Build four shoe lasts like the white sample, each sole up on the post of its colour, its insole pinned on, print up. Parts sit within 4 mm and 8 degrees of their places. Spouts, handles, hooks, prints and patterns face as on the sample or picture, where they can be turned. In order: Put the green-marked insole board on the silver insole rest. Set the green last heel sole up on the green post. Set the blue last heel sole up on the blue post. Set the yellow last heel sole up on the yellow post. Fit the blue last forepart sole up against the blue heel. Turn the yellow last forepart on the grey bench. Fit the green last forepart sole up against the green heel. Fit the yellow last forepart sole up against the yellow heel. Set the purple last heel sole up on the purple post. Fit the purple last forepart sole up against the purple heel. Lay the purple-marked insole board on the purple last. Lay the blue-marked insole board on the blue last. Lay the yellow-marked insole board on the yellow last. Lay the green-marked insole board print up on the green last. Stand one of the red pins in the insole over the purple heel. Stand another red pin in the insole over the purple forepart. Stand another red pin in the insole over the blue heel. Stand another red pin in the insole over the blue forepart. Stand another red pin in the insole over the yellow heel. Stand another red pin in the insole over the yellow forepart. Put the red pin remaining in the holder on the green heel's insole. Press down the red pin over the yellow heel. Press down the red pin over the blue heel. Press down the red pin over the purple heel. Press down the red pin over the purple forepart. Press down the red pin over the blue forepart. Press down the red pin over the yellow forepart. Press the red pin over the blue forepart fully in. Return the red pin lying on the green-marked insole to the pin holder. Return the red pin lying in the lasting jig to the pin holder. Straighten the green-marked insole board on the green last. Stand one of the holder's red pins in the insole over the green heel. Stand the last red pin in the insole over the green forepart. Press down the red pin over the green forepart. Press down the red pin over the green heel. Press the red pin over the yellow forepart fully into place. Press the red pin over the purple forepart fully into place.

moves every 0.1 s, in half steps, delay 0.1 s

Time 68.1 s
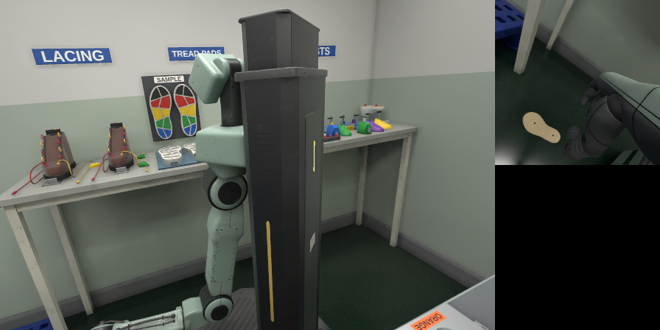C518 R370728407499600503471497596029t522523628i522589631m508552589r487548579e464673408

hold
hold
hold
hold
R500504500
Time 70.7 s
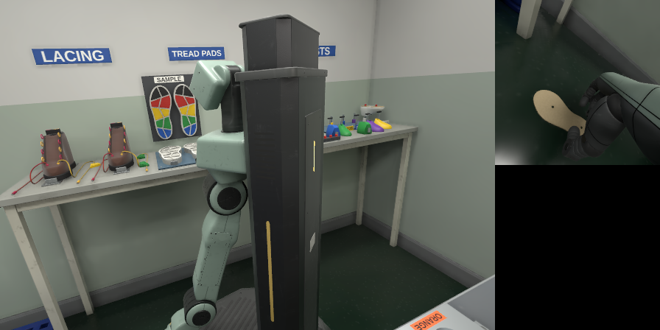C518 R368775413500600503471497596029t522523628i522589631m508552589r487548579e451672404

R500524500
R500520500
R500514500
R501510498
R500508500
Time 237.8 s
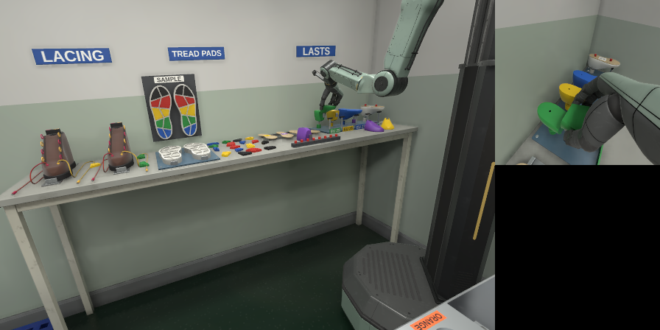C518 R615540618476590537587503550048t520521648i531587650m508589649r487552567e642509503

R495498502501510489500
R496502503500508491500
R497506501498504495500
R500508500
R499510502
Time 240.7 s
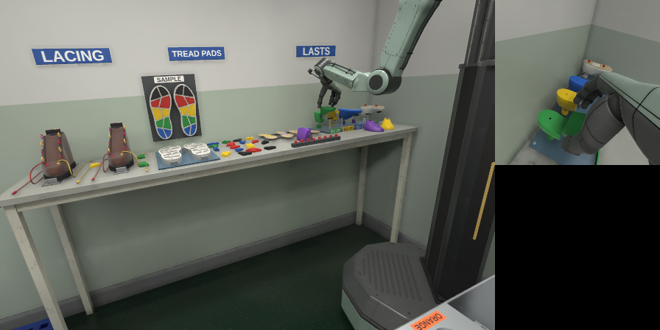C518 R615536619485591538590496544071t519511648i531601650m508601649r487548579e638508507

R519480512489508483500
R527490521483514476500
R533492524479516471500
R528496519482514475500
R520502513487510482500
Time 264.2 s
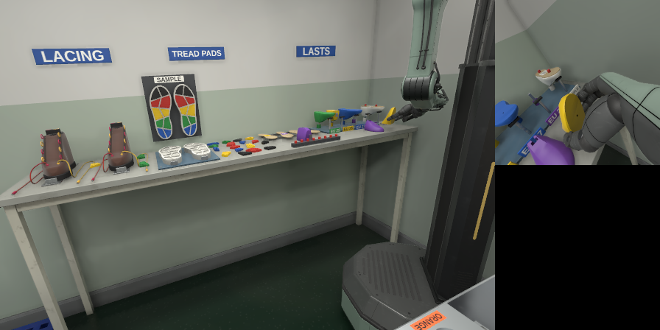C518 R700557595437552558569504572056t519518649i530593650m507592649r487550570e656513480

R457446522522458466500
R455450522523458465500r499501499
R454458523523458465500
R452464522522458466500
R452466522522458466500
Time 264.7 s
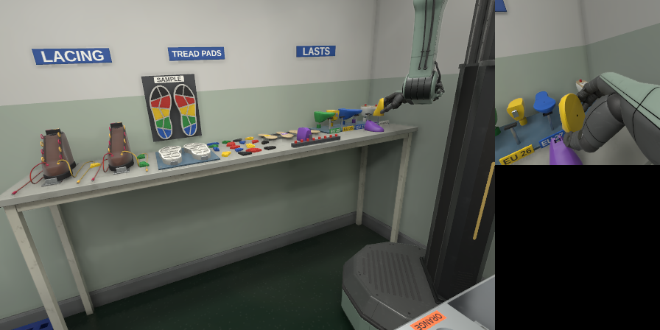C518 R688544600437563545533469589056t519518649i530593650m507592649r486551567e660513484

R452468522523458465500
R454468523523458465500
R453470521520458465500
R453472521520458465500
R452474522523458465500
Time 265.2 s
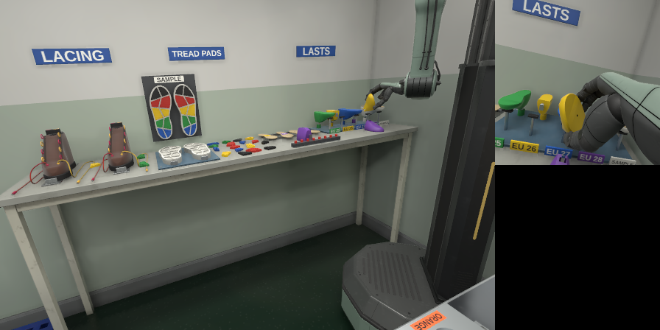C518 R676537606444575536488449585056t519518649i530593650m507592649r486551567e665511493

R450476521523458465500
R451478520520458465500
R451480520520458465500
R451486520522458466500
R451494520522458466500
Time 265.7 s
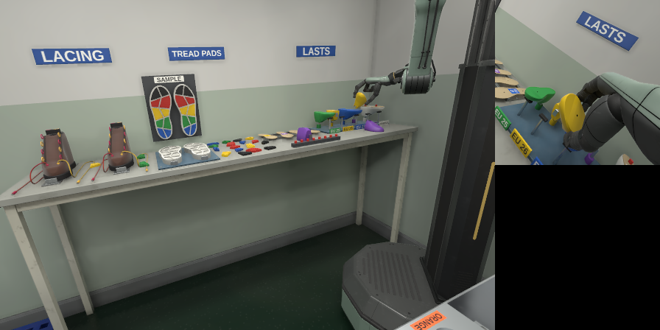C518 R662530612460586533435448555056t519518649i530593650m507592649r486551567e668509505

R450500517521458464500
R450506517521458464500
R451508520520458465500
R452508518520460465500
R452506518522460466500
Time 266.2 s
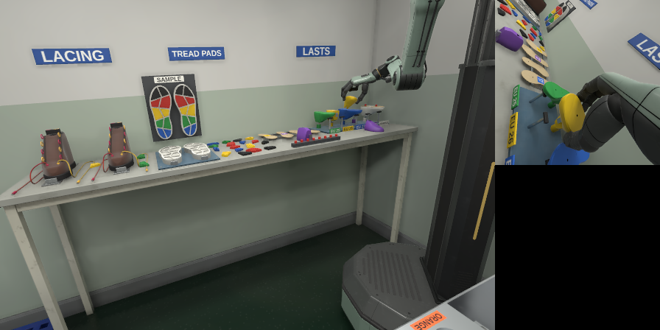C518 R649531617476589538406469513056t519518649i530593650m507592649r486551567e667505516

R453506516521460468500
R461506514517468473500
R469508511514476478500
R481514510508486489500
R491518509502494496500
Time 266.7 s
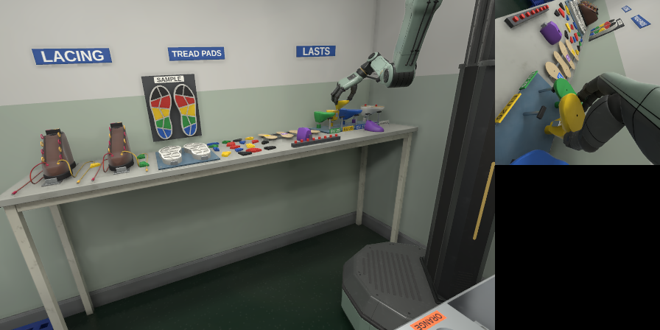C518 R638534622488587548402498478056t519518649i530593650m507592649r486551567e661502524

R497512505
R499502502500500500500
hold
hold
hold
R500504500505500498500
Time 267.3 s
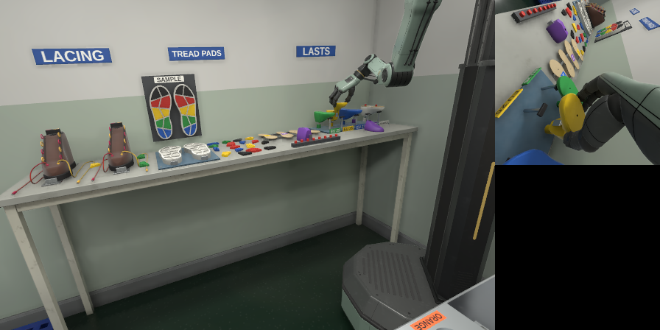C518 R637536624488587549403500475056t519518649i530593650m507592649r486551567e661501525

R499508502508500497500
R499508502505502498500
R500508500504502497500
R500510500
R499510502
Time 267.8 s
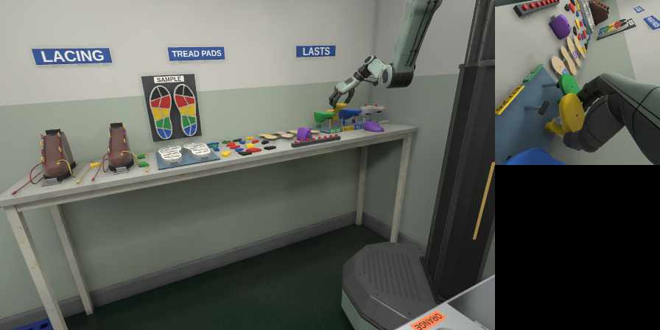C518 R637538624490585552403503476056t519518649i530593650m507592649r486551567e660503522

R498512504
R497514505
R499516506
R498516508
R497512505
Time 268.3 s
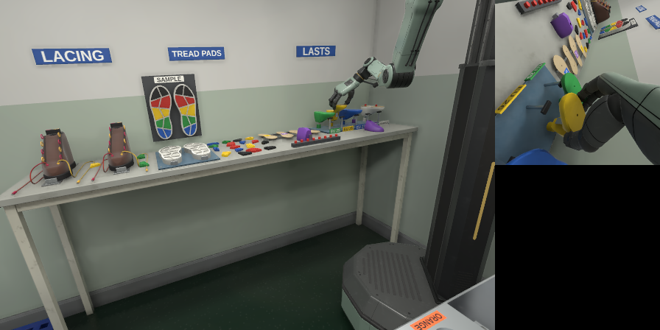C518 R637540624490584553403504476055t519518649i530593650m507592649r486551567e660503522

hold
Rt502534491i498482496
hold
R502498501500500500500
R502496501
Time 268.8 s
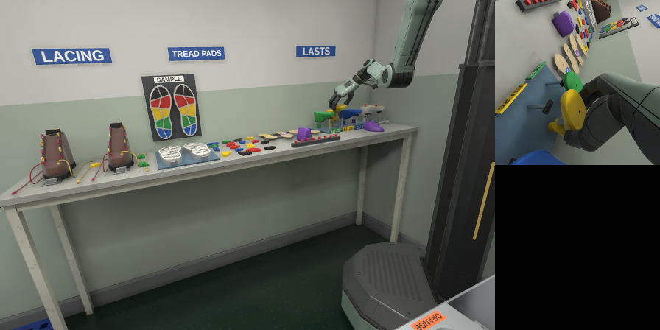C518 R636542625490584553403503476049t519522648i530591649m507590649r486551567e660503522

R501490498
R502484496
R500482496
R500484496
hold
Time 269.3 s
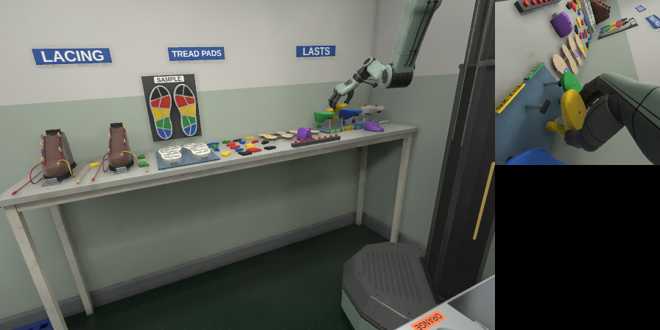C518 R636540625490584553403503476049t519522648i530591649m507591649r486551567e660503523

hold
hold
R506500501498500504500
R509502505497502505500
R508506506497502505500
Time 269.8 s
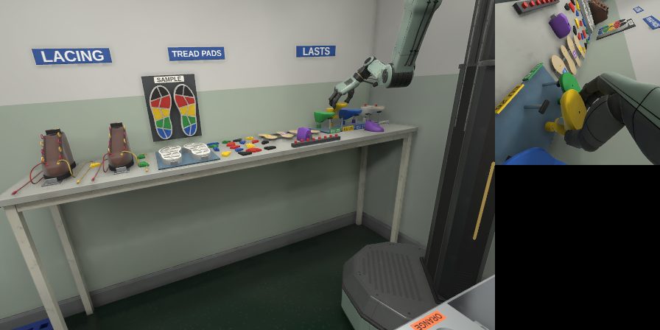C518 R637539625489584552403502476049t519522648i530591649m507591649r486551567e660502523

R506508505497502505500
R504510505
R501512503
R501510503t501531492m501482495
R499508502
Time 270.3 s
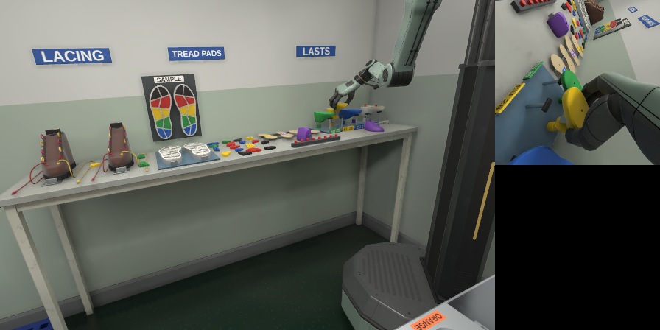C518 R638541626486585551403498477044t519526648i530589649m507590649r486551567e661502525

hold
hold
hold
R501494498
R501490498
R502488496
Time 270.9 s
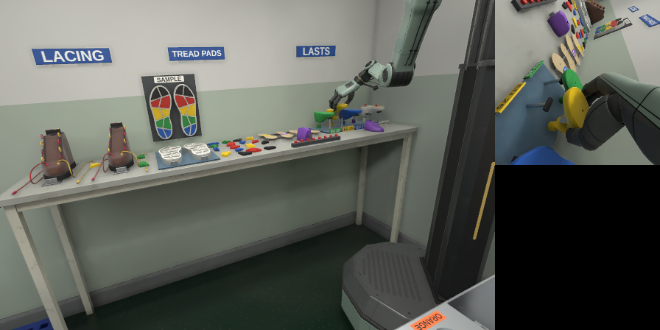C518 R637543627486585551403498477043t518526648i530588649m509589649r486551567e661501525

R502488496
hold
R501496498
Rt503529492i499485497m499483495
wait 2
R505498503496498500500
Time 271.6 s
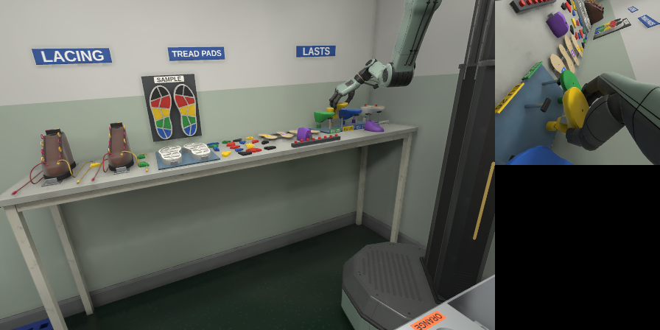C518 R638541627486585551403498477043t518526648i531587649m508589649r486551567e661502525

R507500508493494501500
R506502510493494501500
R505506507493496501500
R504508505
R503510504
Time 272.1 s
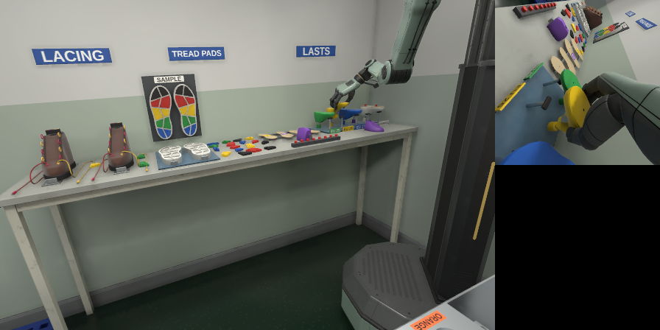C518 R638541628484587546404496474041t518528647i531586649m508589649r486551567e663498530

R501508503t503523493m499482494
R501508503
R501506503
hold
hold
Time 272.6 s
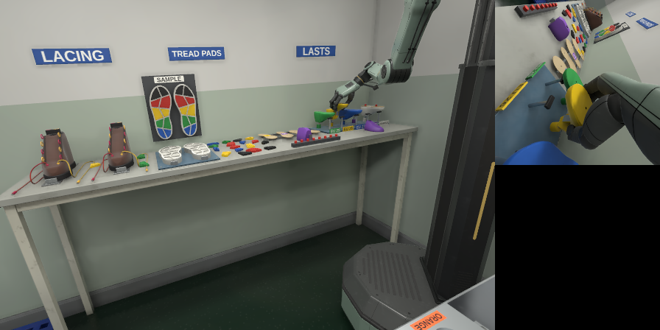C518 R638544628483588545404495473035t520532647i531584648m508588649r486551567e663498531

hold
hold
hold
hold
hold
Rt501521494
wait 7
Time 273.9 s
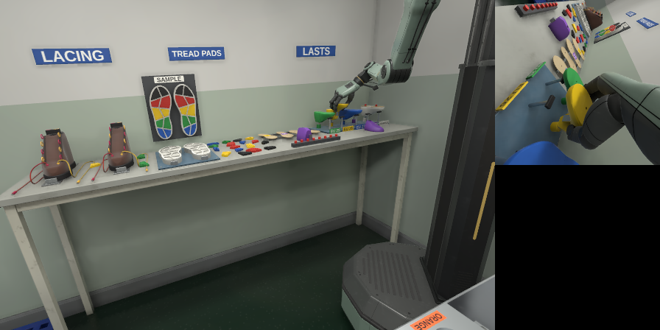C518 R638544628483588545404496473035t520532647i531584648m508588649r486551567e663498531

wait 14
Rt500521494
hold
hold
hold
hold
hold
hold
Rt500526493i498486497m500479493
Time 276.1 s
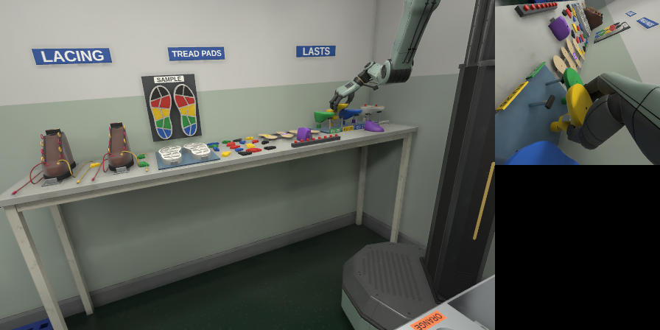C518 R638544628483588545404496473034t519532647i531583648m508588649r486551567e663498531

Rt501528492i499488498m500481494
hold
R498500499502496501500t501521494i499488498m499487497
R497500496504492502500
R497500496504492502500
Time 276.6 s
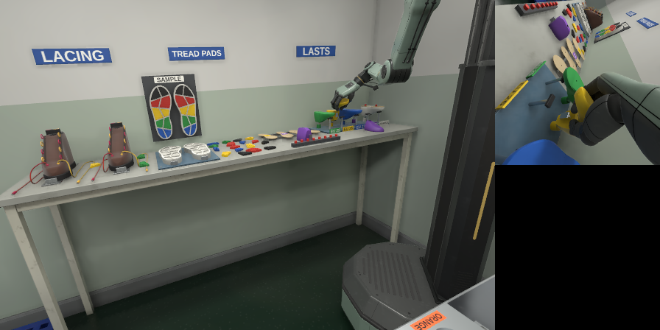C518 R638544629483588545404496473011t520543645i530573646m508574646r486552567e663498531

R499500497501494503500t500522492
hold
hold
hold
hold
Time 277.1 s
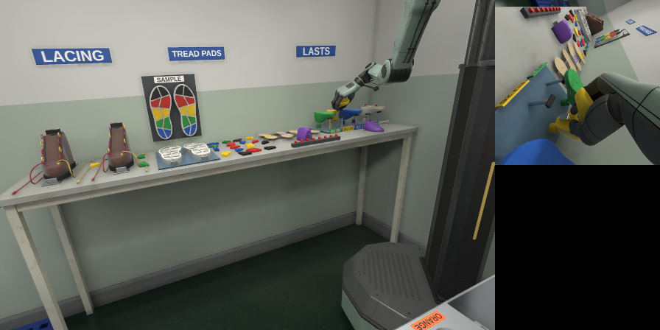C518 R638544628479586546405494468009t520543645i529570646m508571647r485552566e663497532

R498496499
R498484499e498486499
R500466500e500468500
R500452500e500458500
R501448498t497521492i499493498r501500501e500458500
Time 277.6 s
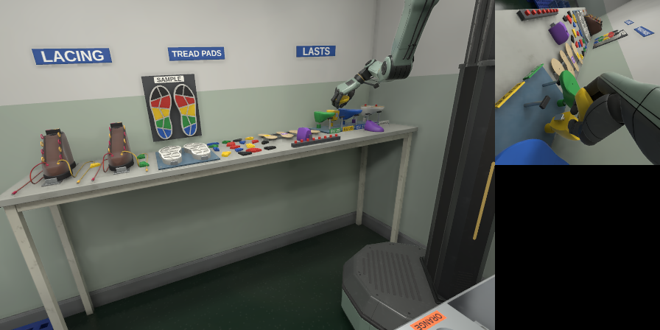C518 R638539628479586546405494468009t521542645i529570646m508571647r485552566e663494532

R501454498e500460500
R500460500e500462500
R500468500e500462500
R500482500t496521492m500491495e499468497
hold
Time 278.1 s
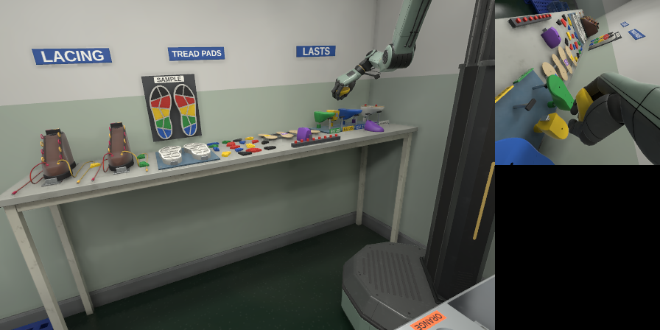C518 R638528628479586546405494468009t522542645i529570646m508571647r486552566e663483532

hold
Rt494520493i500494499
hold
hold
R499500497500496496500
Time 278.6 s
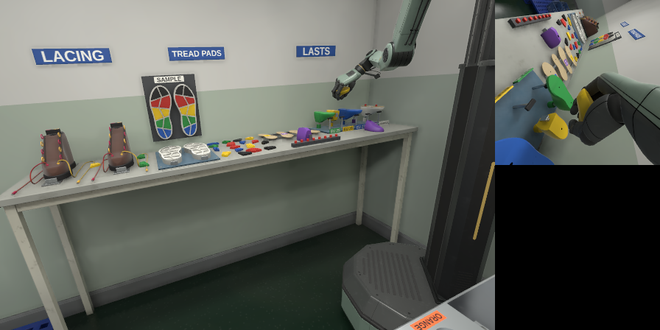C518 R638528628479586546405494468009t520542645i530569647m509571647r486552566e663481532

R499502493500492491500
R500508487499486484500
R500514478498478474500
R499518472495470466500
R497520467494464459500
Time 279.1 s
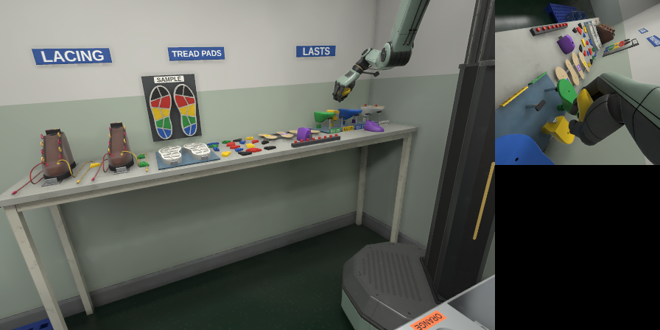C518 R638531624487589543411509455009t520542645i530569647m509571647r486552566e661481532

R498522465495460457500
R499524463495460457500
R499524463495462454500
R497524462495462454500
R497524462496462455500
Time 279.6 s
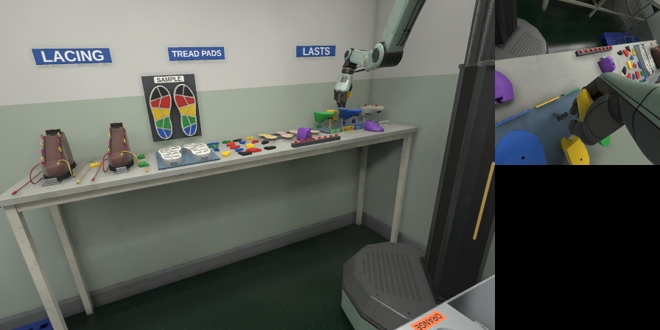C518 R639538614510592538444537426009t520542645i530569647m509571647r486552566e652481533

R498526461498462456500
R499528459498462456500
R498526461496462455500
R498526461494462456500
R498528461492462455500
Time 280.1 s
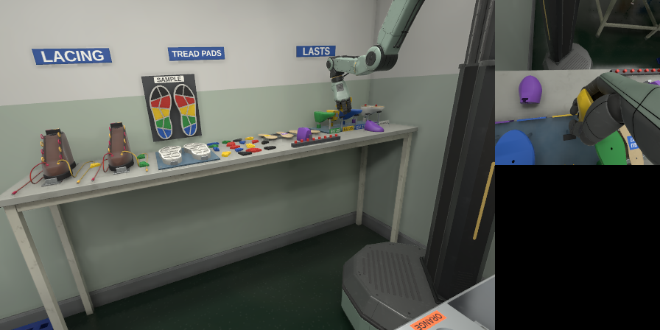C518 R639545604532584544492548413009t520542645i530569647m509571647r486552566e642484525

R500530462494462456500
R501528460495462457500
R502528458496462455500
R502528458496462455500
R501528460495462457500t495520492i499496499
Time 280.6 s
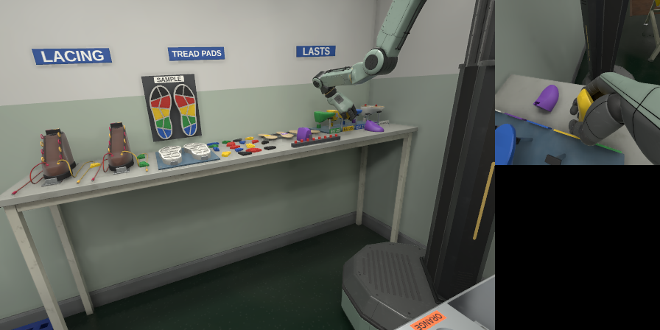C518 R640552594547570554543536417009t520542645i530569647m509571647r486552566e636488514

R501528460495462457500
R503530461497462458500
R503528461496464460500
R503524463496468464500
R503522472498474474500
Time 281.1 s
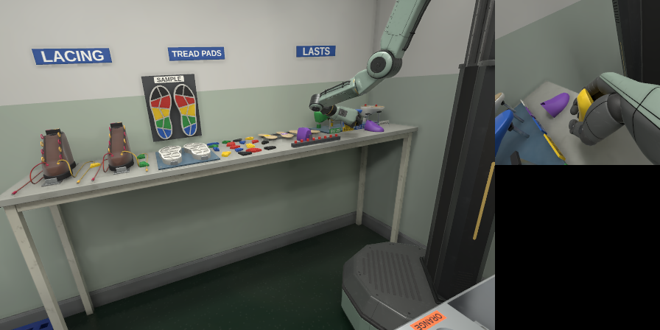C518 R641559585550554568576510436009t520542645i529570647m509571647r486552566e634492503

R502524483498484483500
R501524494499494493500
R500518500
hold
Rt494519493i500495499m499490495
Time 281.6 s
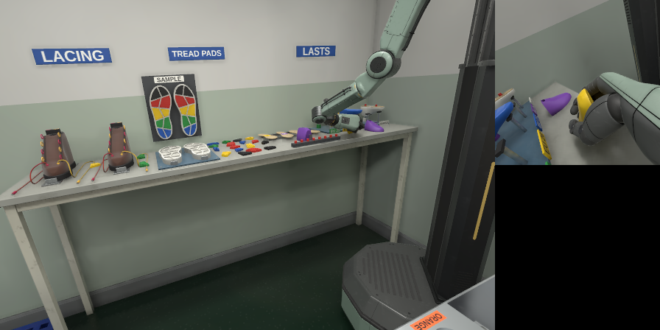C518 R641564581548547574585498447009t520542645i529570647m509571647r486552566e633492501

hold
hold
R501504498498500504500
R502512501498500508500
R502514501
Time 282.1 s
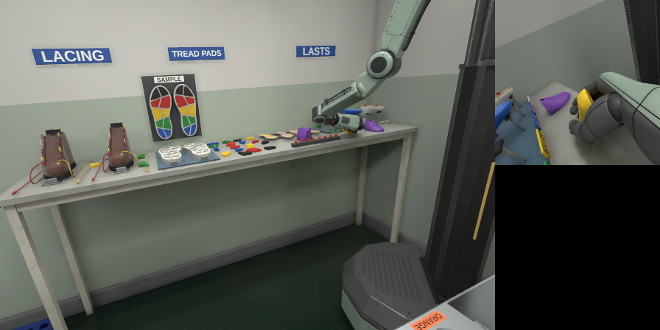C518 R641565581547549573585499447009t519542645i530570647m509571647r486552566e633492501

R502510501500500504500
R500506500
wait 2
R500500500
Rt496518494m499491495
Rt497508497i500498499m499496498r500500501
Rt499500500i500501500m500500501r500500501
Rt500499500m500501500r500500501
